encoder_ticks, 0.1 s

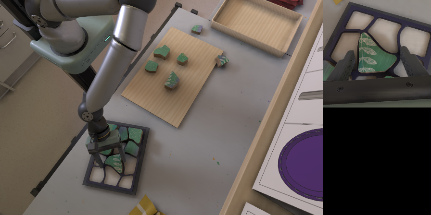R joints -20 67 -62 128 144 43 84, 480 -308 39, 49 -47 -73, -69 -72 0, 76. Torso joints 528. Camera 673 -229 758, -20 26 -94, 85 53 -3
1815,2812,1345,3501,3684,2539,3001,76,528

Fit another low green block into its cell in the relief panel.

1812,2793,1337,3505,3667,2532,3002,76,528
